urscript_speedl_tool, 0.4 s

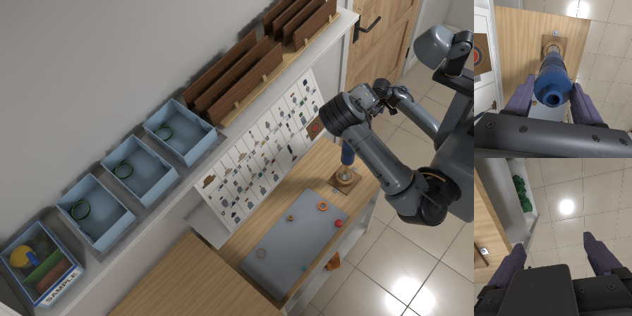R 385 1571 1104, 0 100 0, 68 0 73, 94. L 226 1342 855, 0 100 0, 69 0 -72, 56. Base. Camera 1694, -14 85 51, 99 16 0

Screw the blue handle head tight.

speedl(in_tool([0.000, 0.000, 0.000, 0.00, 0.00, 0.00]), a=5) # right
rq_move(0) # right
speedl(in_tool([0.001, 0.002, 0.002, -0.01, 0.00, 1.75]), a=5) # left
rq_move(129) # left
set_base([0.000, 0.000, 0.000])
